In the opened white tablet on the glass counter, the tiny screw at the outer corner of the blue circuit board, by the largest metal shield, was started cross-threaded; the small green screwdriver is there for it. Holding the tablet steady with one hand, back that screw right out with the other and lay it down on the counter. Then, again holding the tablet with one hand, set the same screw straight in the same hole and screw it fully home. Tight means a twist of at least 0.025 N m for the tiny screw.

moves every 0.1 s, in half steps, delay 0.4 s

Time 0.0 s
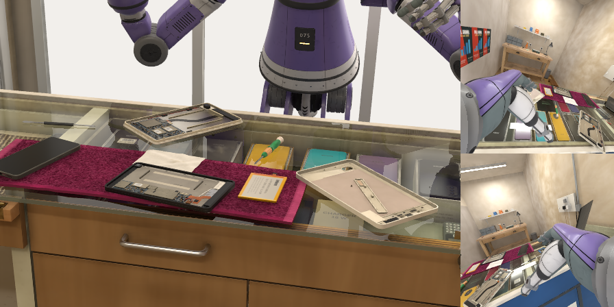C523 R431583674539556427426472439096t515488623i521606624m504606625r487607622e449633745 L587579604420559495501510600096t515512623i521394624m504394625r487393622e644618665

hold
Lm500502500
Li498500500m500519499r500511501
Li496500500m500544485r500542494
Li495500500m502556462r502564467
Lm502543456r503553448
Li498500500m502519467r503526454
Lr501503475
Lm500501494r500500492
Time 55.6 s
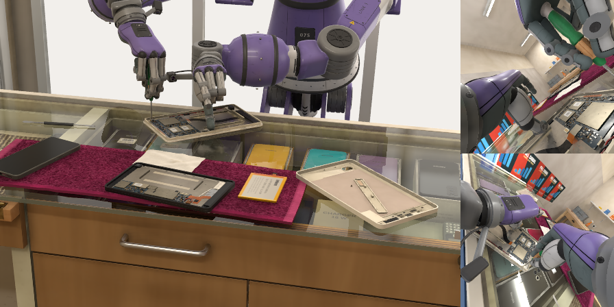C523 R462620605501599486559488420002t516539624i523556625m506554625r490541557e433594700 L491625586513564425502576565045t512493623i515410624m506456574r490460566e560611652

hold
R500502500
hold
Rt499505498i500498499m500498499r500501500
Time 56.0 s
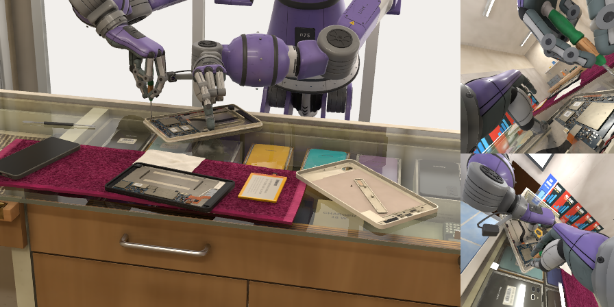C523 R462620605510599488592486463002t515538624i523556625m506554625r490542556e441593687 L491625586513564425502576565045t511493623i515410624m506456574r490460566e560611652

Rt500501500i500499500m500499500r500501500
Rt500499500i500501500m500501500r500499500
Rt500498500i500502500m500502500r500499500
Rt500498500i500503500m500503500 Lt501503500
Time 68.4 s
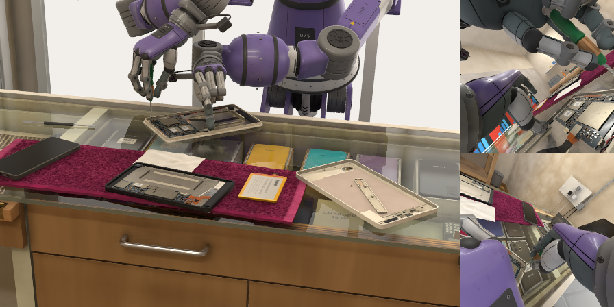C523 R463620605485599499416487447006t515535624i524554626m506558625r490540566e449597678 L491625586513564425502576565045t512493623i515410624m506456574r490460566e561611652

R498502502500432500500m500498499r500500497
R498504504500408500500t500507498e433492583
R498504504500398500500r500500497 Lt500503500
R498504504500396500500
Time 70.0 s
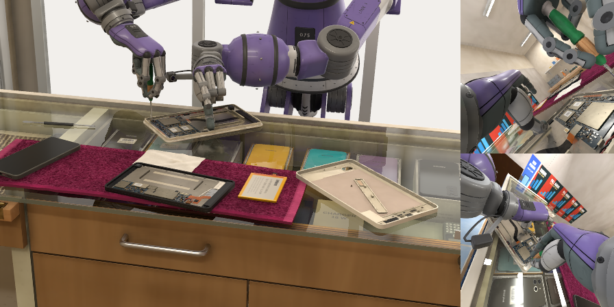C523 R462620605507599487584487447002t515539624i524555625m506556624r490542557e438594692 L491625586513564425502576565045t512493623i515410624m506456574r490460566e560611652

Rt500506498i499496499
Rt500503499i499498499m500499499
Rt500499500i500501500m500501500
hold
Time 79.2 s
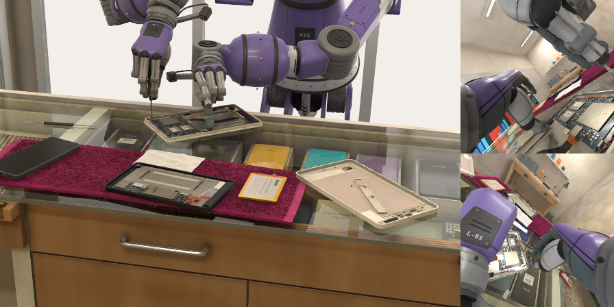C523 R463620605490599489486488402002t516538624i524554625m506556625r490541559e435595698 L492625586513564425502576565045t514493623i515410624m506456574r490460566e561611652

R496502496500400498500 Lt500506500
R498502496500402498500
R500502498500436500500 Lt500507500
hold
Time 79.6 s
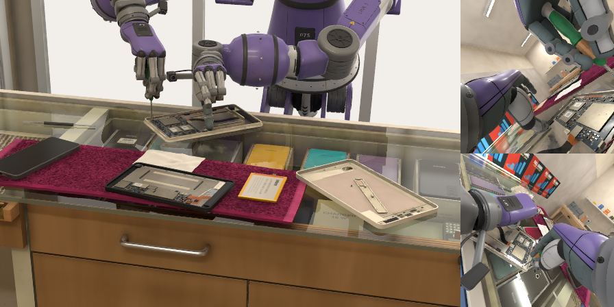C523 R462620605500599485553488416002t516539625i524554626m506556625r490542557e433594701 L491625586513564425502576565045t514493623i515410624m506456574r490460566e560611652

Lt500507499
R500502500500500500500
Lt500508499
Lt501507499
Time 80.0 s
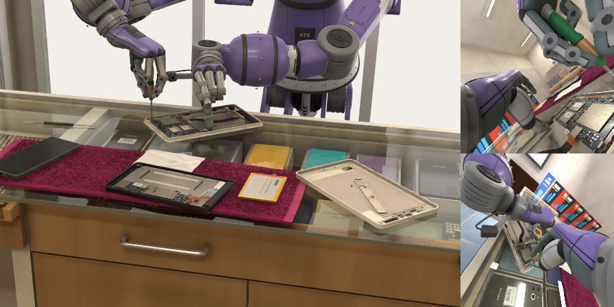C523 R462620605510599488592487462002t516539625i524554626m506556625r490542556e441593687 L491625586513564425502576565046t514494624i515410624m506456574r490460566e560611652

Rt500506498i499496499m500497499r500501500
Rt500502500i500499500m500499500r500501500 Lt501506499
Rt500499500i500501500m500501500r500499500
Rt500499500i500502500m500502500r500499500 Lt500505499
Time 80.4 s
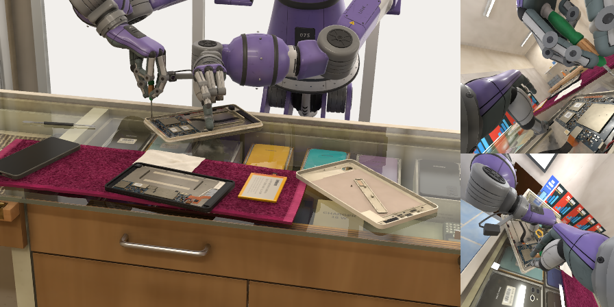C523 R462620605509599488592487464002t516539625i524554625m506556625r490542556e441593686 L491625586513564425502576565046t514495623i515410624m506456574r490460566e560611652

Rt500498500i500502500m500502500 Lt500504499
Rt500498500i500503500m500503500 Lt500503499
Rt500495500i500505500m500505500r500500502
Rt499496500m500504500r500499505 Lt500502500
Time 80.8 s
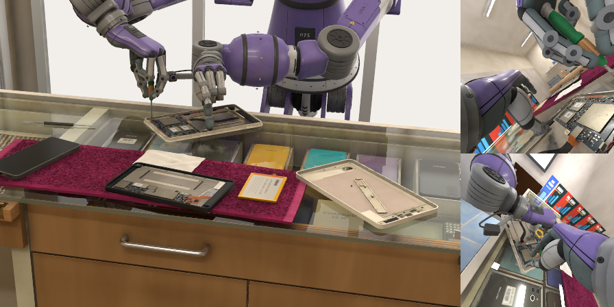C523 R462620605509599488592487464004t516537625i524555626m506557625r490543556e441593686 L492625586513564425502576565047t514495622i515410624m506456574r490460566e560611652

Rt499498500m500501500r500499505 Lt499501500
Rr500499506 Lt499500500
R498502500500510500500i499500500m500498500r500499505e488494512 Lt499499499
R500502500500544500500m500499500e469504548
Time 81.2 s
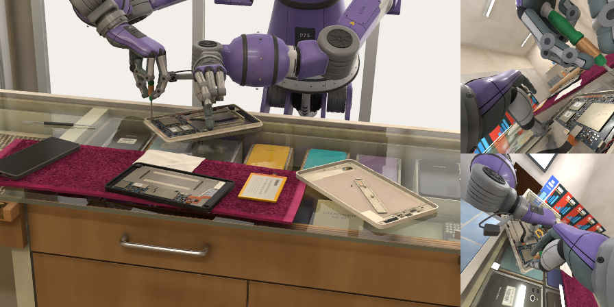C523 R462620605509599488592487464010t516535625i524558626m506560625r490542556e441593686 L492625586513564425502576565046t514495622i515410624m506456574r490460566e560611652

R500502500500580500500r500500502
R502502502500598500500r500500501 Lt500501501
R504504502500598500500 Lt502502502
R506504500498592498500e484506534 Lt502503502
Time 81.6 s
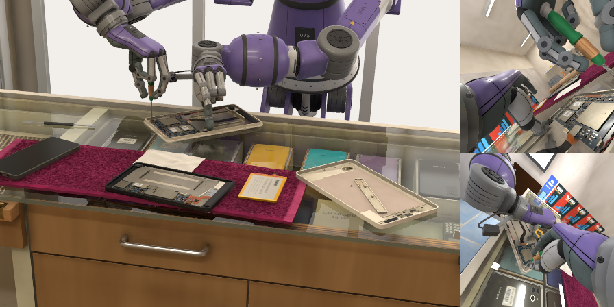C523 R462620605509599488591487462014t515533625i524561626m506561625r490540564e441592687 L491625586513564425502576565045t513493622i515410624m506456574r490460566e560611652

R506502500498592498500
R504502498498596500500
R504502496498602500500 Lt501504501
R504502494498602500500 Lt502505500
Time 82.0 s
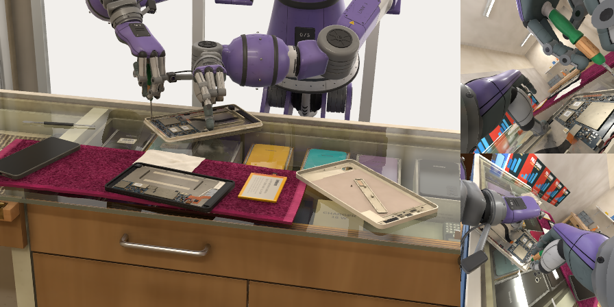C523 R462620605500599486552489415013t515533625i523561626m506561625r490540566e433593701 L491625586513564425502576565045t513493622i515410624m506456574r490460566e560611652

R502502496500602500500
R502502496500602502500e561502413 Lt502506500
R502502496500600502500t500504500i500497500m500498500 Lt501506500
R502502496500570502500t500507500i500494500m500495500
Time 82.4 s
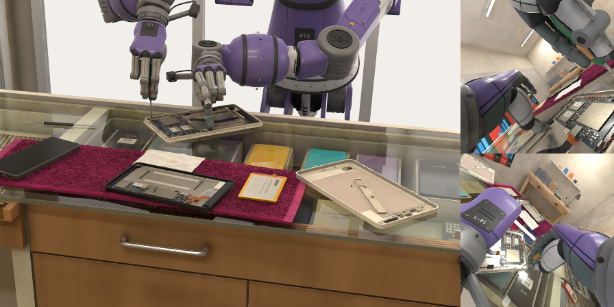C523 R462620605491599489486488402013t515533625i523561626m506561625r490540566e434595698 L491625586513564425502576565045t514493623i515410624m506456574r490460566e560611652

R502502498502530502500t500507500i500494500m500495500 Lt502506500
R500502500502508502500i500493500m500495500
Rt500505498i500498499m500498499 Lt502507499
Rt501510497i499497498m500497498r500500499
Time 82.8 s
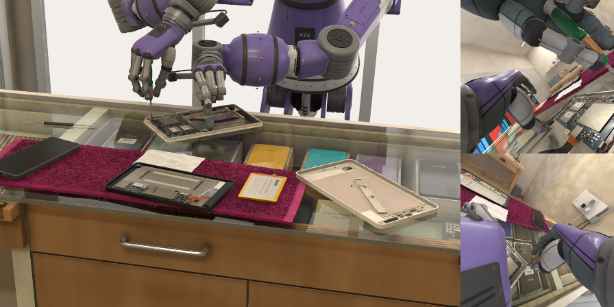C523 R462620605486599497424487436012t515533625i523560626m506561625r490540566e446596682 L492625586513564425502576565046t514494624i515410624m506456574r490460566e560611652

R498502500500496500500t501513495i499497497m500496497r500500497
R498502500500466500500t501512496i499496498 Lt502507499
R496502502500428500500r500500497e445496563
R496502504500404500500r500500497
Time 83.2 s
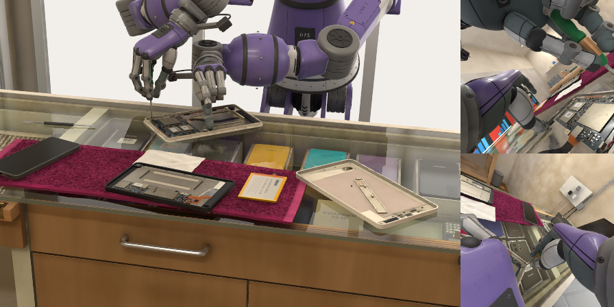C523 R463620605485599499416487447004t515537626i524554626m506557626r490540566e449596678 L492625586513564425502576565046t514494624i515410624m506456574r490460566e561611652

R496502504500398500500 Lt502506499
R498502502500396498500t500510497r500500497 Lt502504499
R498502502500396498500 Lt502504500
R496502502498398498500r500501497e473484548 Lt501503500
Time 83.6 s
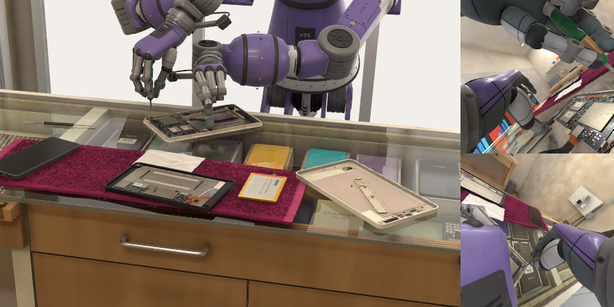C523 R463620605486599496431487428003t515539625i524555625m506557625r490540563e444596684 L492625586513564425502576565047t515495623i515410624m506456574r490460566e560611652

R496502500498402498500 Lt501502500
R496502498500404498500 Lt501501500
R496502498500404498500r500501498
R496502498500402498500 Lt500500499
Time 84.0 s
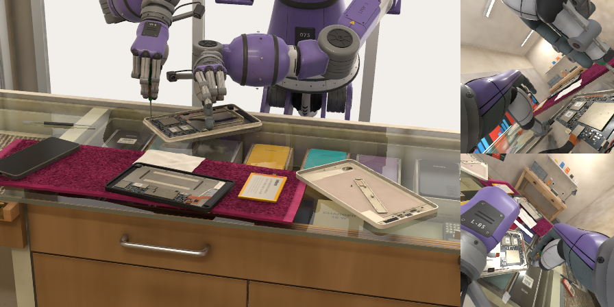C523 R462620605491599489498488401002t516539625i524555625m506557625r490540559e434595700 L492625586513564425502576565047t515495622i515410624m506456574r490460566e561611652

R496502496500400498500 Lt500500499
R500502498500422498500t499510497r500501500 Lt499499499
R504502498500462498500 Lt499498500
hold
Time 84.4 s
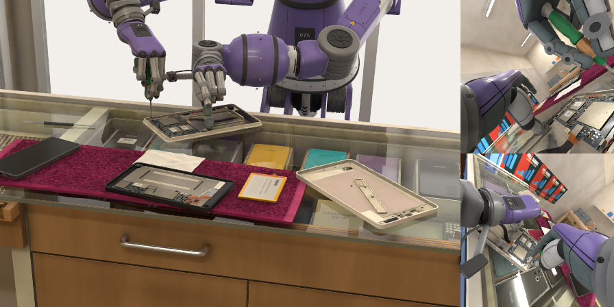C523 R462620605501599486562488422002t516539625i524555625m506557625r490541557e433593699 L491625586513564425502576565046t515494622i515410624m506456574r490460566e560611652

R502502500500498500500 Lt501501501
Lt501504502
Rt502511497i500498500m499495498
Lt501503501
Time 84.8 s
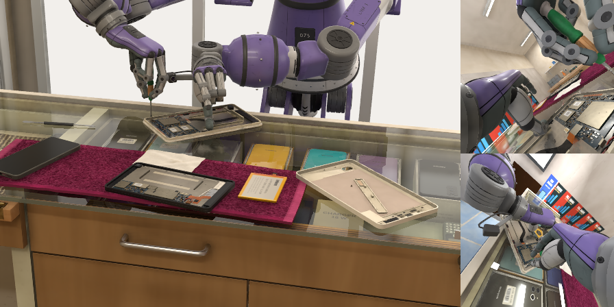C523 R462620605510599488592487463002t514539625i523554625m506557625r490543556e441592687 L492625586513564425502576565044t514493621i515410624m506456574r490460566e560611652

Lt500504500
Rt502511496i499497498m500496498
Lt499505500
R500502500
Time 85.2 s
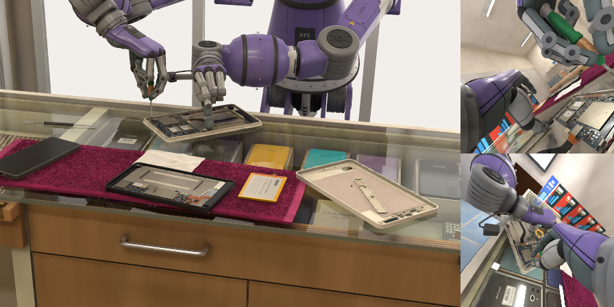C523 R462620605510599488592487464002t514539625i524554625m506557625r490543556e441592686 L491625586513564425502576565045t514493623i515410624m506456574r490460566e560611652

Lt499506500e500494496
R498502500t501508498i499498500m500498499
Rt500503500i500499500m500499500 Lt499507500
Rt500499500i500500499m500501500 L500506500
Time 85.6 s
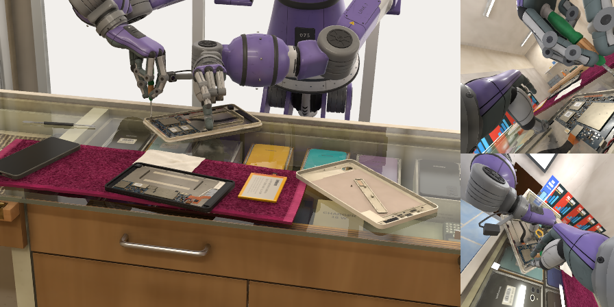C523 R462620605509599488592487464001t514539625i524554625m506557625r490543556e441592686 L491625586513564425502576565045t514493623i515410624m506456574r490460566e560611652

Rt500498500i500501500 Lt499507499
Ri500502500m500502500 Lt499508499
Rt500498500i500503500m500502500
Rt500496500i500505500m500505500 Lt501509499
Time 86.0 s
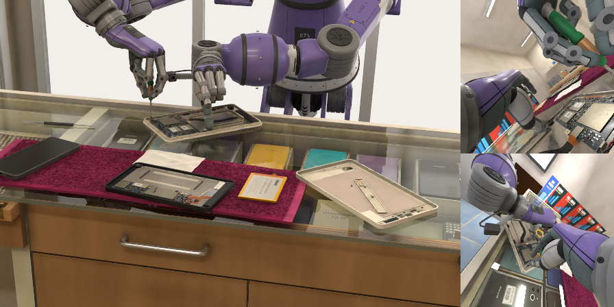C523 R462620605510599488592487464002t514539625i524554625m506557625r490543556e441592686 L491625586513564425502576565045t514494623i515410624m506456574r490460566e560610652

Ri500504500
Rt501496500m500502500r500499503 Lt502509499
Rt501498499m500499500r500499505
R500504498500508500500r500499505 L500506500t502508499
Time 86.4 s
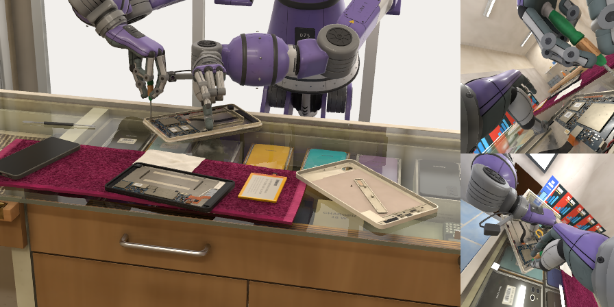C523 R462620605510599488592487464006t514536625i524556625m506559625r490543556e441592686 L491625586513564424502576565046t514494623i515410624m506456574r490460566e560610652

R500504498500542500500t501500499r500499506 Lt502507499
R500504500502578502500r500499505 Lt502506499
R500504504500596500500r500499504e453498583 Lt502505499
R504504502498596498500 Lt501504499
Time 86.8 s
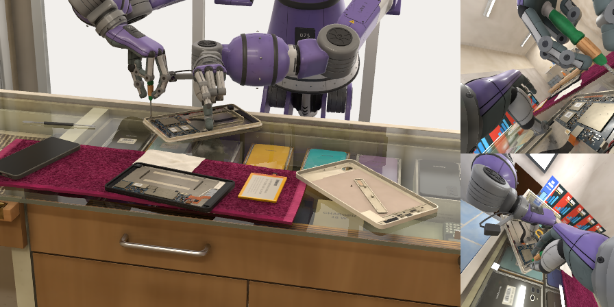C523 R462620605510599488592487464014t514532625i524560625m506562625r490542559e441592686 L491625586513564424502576565046t514495623i515410624m506456574r490460566e560610652

R506504500498596498500e483502540 Lt501503499
R506504500500592498500 Lt501502499
R504504498500598500500 Lt500501499
R502504496498600500500 Lt500500499
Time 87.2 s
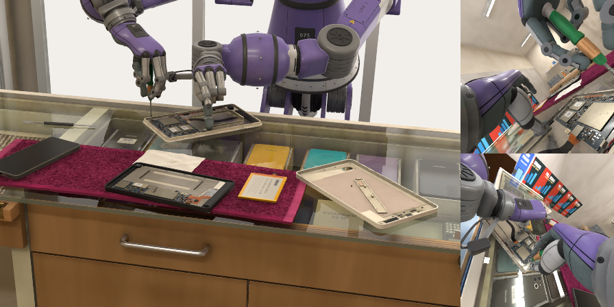C523 R462620605502599486567488427014t515532624i524560625m506561625r490541565e434594698 L492625586513564425502576565046t515494622i515410624m506456574r490460566e561610652

R502504496498604500500 Lt500501500
R502504496500602500500
R502504496500604502500e559504411 Lt500502500
R502502496500602502500m500499500
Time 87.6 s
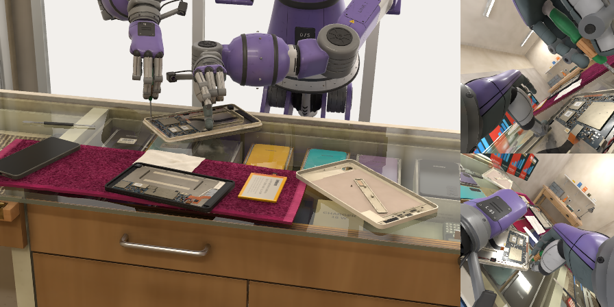C523 R462620605494599488507488401014t515532624i524560625m506561625r490540566e433594701 L492625586513564425502576565046t515494621i515410624m506456574r490460566e560610652

R502502498500574502500t500504500i500497500m500495500 Lt499502500
R502502498502534502500
Ri500496500m500495500 Lt500502500
R498502500t500503500i500496500m500495500
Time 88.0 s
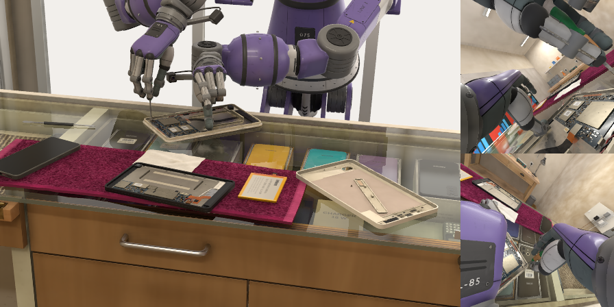C523 R462620605487599494439487422014t515532624i524560625m506561625r490540566e442596687 L491625586513564425502576565045t514493621i515410624m506456574r490460566e560611652

Rt500503501m500495500
Rt500504500i500496500m500500499
Rt500499500i500495500m500501499
Rt500503499i499499500m500498499
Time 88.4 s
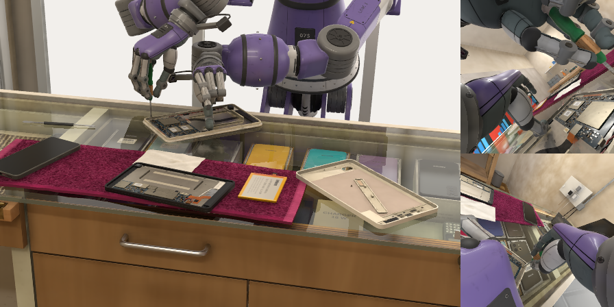C523 R462620605485599499416487447006t515536624i524557625m506557625r490540566e449596678 L491625586513564425502576565045t514493621i515410624m506456574r490460566e560611652

Rt500507498i499499499m500494499r500500499 Lt501502500
Rt501511497i499498498m500493498r500500497
R498504500500472500500
R498504502500432500500r500500497
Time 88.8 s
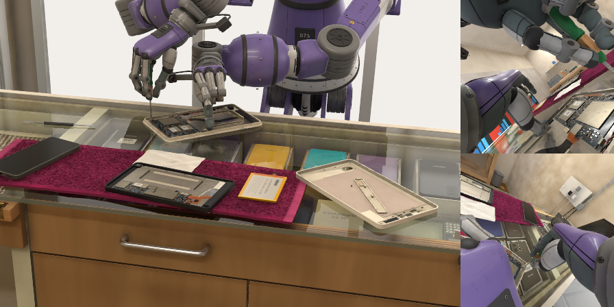C523 R462620605485599499417487446003t515537625i524554626m506556625r490540566e449596678 L491625586513564425502576565045t514493621i515410624m506456574r490460566e561611652

R496504504500406500500i499497499r500500497e431494585
R498504504500396498500
R498504504500396498500r500500497
R498504504500398498500
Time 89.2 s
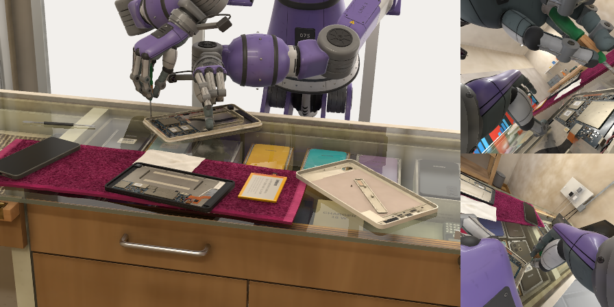C523 R462620605485599498420487441001t515538624i524554625m506554626r490540563e448596680 L492625586513564425502576565045t514493621i515410624m506456574r490460566e560611652

R496504502500398498500r500501497 Lt501502500
R494504500500400498500
R494504500500402498500
R496504500500402498500t500508497r500501498
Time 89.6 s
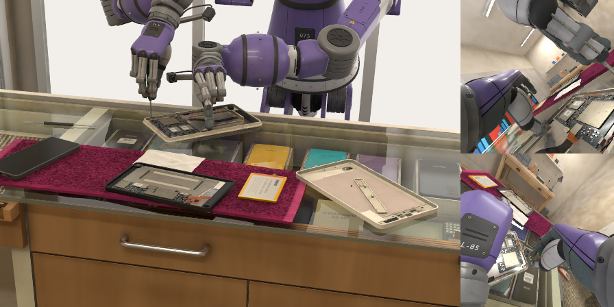C523 R462620605489599490477488404001t516538624i524555625m506554626r490540560e435595696 L492625586513564425502576565045t514493621i515410624m506456574r490460566e561611652

R496504498500402498500
R496504496500398498500
R498502498500418498500
R502502500500458498500
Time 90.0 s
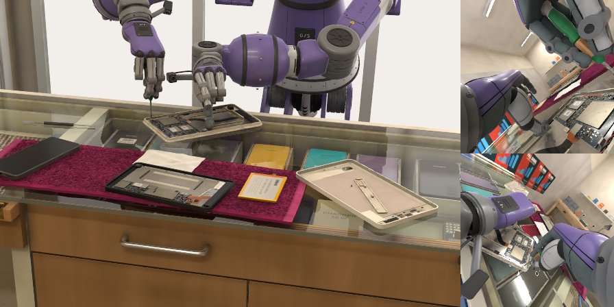C523 R462620605498599486546488412001t516539624i524555625m506554626r490541557e432594702 L491625586513564425502576565045t515493621i515410624m506456574r490460566e561611652

hold
R500502502
hold
R500502500 Lt502502500
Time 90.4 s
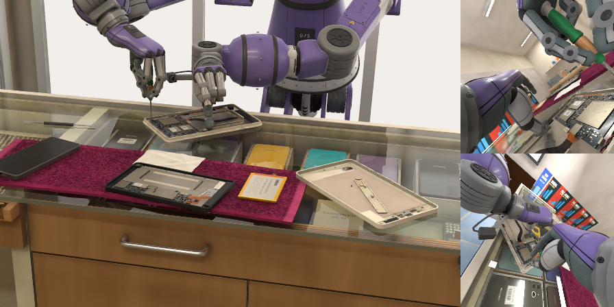C523 R462620605509599488590487459001t516539624i524555625m506554626r490542556e440593688 L491625586513564425502576565045t514493621i515410624m506456574r490460566e561611652

R500502500500504500500
R500502500500510500500
R500500500502510500500e492496514
R500500500502508500500
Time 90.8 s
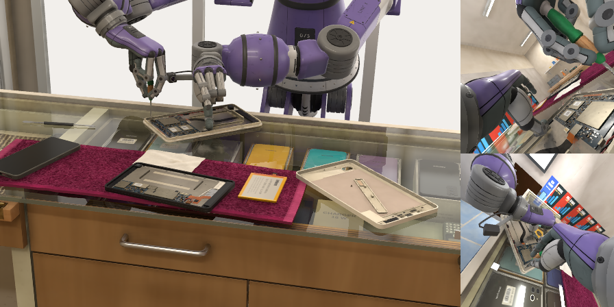C523 R462620605510599488592486464001t516538624i524554625m506554626r490542556e441593686 L491625586513564425502576565045t514493621i515410624m506456574r490460566e561611652

R500498500
R500498500500502500500
R500494500
R500490500
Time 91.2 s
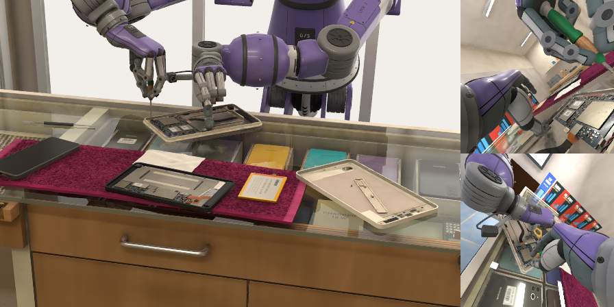C523 R462620605509599488590487459001t516538624i524554625m506554626r490542556e440593688 L492625586513564425502576565045t515493621i515410624m506456574r490460566e561611652

Lt501501500
hold
Rt499507498m500497498r500501500
Rt499505499m500498499r500500501 Lt500501500
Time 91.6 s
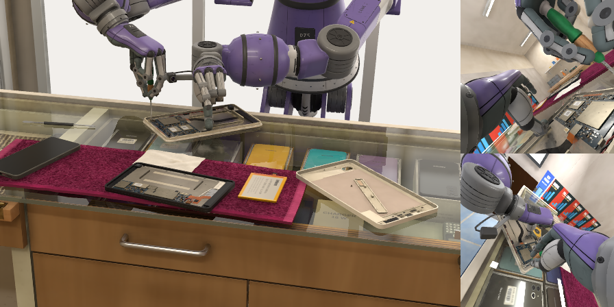C523 R462620605509599488590487458001t516538624i524554625m506554626r490542556e440592688 L491625586513564425502576565045t515493621i515410624m506456574r490460566e561611652

Rm500499500r500500502
Rt500506498
hold
R500496500 L500496500e500492496
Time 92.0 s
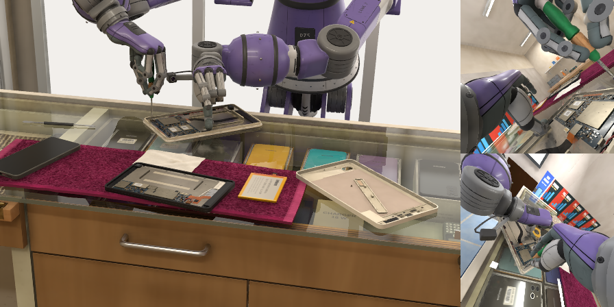C523 R462619605509599488590487458000t516539624i524556626m506552625r490542556e440592688 L491625586513564425502576565044t515493621i515410624m506456574r490460566e561611652

R500492500 L500490500e500484492
R500488500 L506486498502502504500t500501501e512482484
R500488500 L514484498506504510500t500502502i500501499e528482476
R500488500 L526488494512508518500t500497497i500507491e550482467
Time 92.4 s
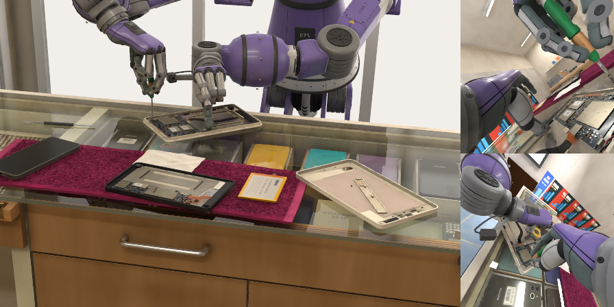C523 R462619605509599488590487458000t515539624i524556626m506552625r490542558e440592688 L491625586513564425502576565044t515493621i515410624m506456574r490460566e560611652

R500490500 L536490491516512524500t501490487i502512484e567488463
R500490500 L544494491520514526500t501490485i502511486
R500490500 L546494493520514528500t501490488i502509492
R500486500 L546496491520512530500t500493495i500502498
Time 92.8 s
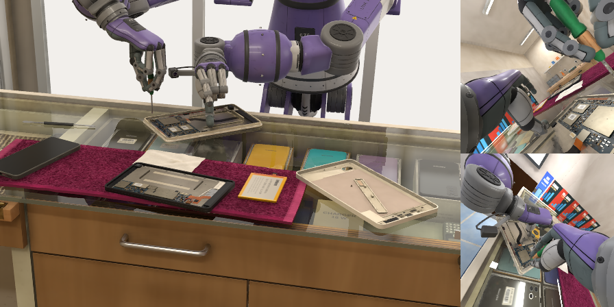C523 R462617605509599488590487458000t515538624i524556626m506552625r490542558e440591688 L493623586510566426501575567046t515494622i515411624m506456574r490460566e563607649

R500488500 L546498491520512528500t500497498i500504499
R510488496500504500500 L546500491518512528500t500500499i500501500
R526486490500512500500 L546500491518514528500t500499500i500504499m500500499r500499499e580510499
R548486481500520500500 L546502491518514528500t500499500i500501500m500500501r500500501e578506501
